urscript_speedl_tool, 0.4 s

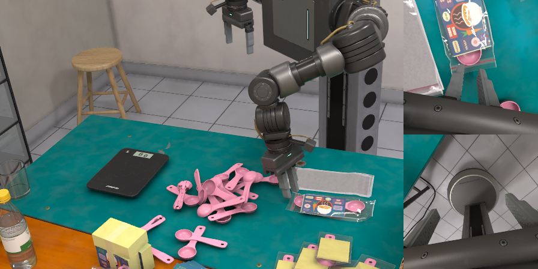R 53 719 1786, 0 100 0, -51 0 86, 110. L 145 921 1258, 17 97 -15, -70 2 -71, 22. Camera 962, -5 50 86, 100 9 0

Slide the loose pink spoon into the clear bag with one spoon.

speedl(in_tool([0.000, 0.000, 0.000, 0.00, 0.00, 0.00]), a=5) # right
rq_move(0) # right
speedl(in_tool([-0.007, -0.010, 0.004, -0.23, 0.17, 1.46]), a=5) # left
rq_move(233) # left
